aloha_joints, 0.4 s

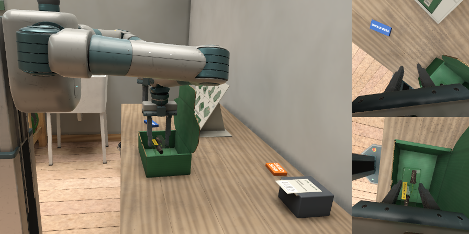R joints 88 7 -107 116 80 -75 19, 417 57 84, 0 0 -100, 100 4 0, 58. L joints 87 64 -96 138 -98 85 -58, 413 300 151, 0 0 -100, 74 -68 0, 46. Torso joints 746. Base. Camera 247 -1040 542, 20 93 -30, 98 -20 5
[1.513, 1.118, -1.676, 2.403, -1.707, 1.487, -1.021, 0.36, 1.537, 0.116, -1.876, 2.023, 1.400, -1.310, 0.324, 0.45, 0.746, 0.000, 0.000, 0.000]

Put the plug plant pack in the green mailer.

[1.514, 1.119, -1.675, 2.404, -1.705, 1.488, -1.020, 0.36, 1.461, 0.101, -1.948, 1.971, 1.307, -1.263, 0.331, 0.44, 0.745, 0.000, 0.000, 0.000]
